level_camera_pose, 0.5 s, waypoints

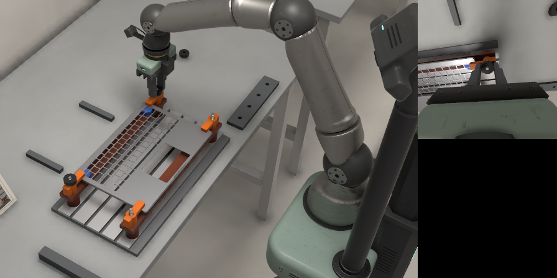R -73 1248 1351, 1 100 0, 55 0 84, 28. Base. Camera 1349, 4 73 68, 100 -5 0
R482812588501600500555500584028 B500500500

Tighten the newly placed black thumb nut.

R481812588500600500599500483022
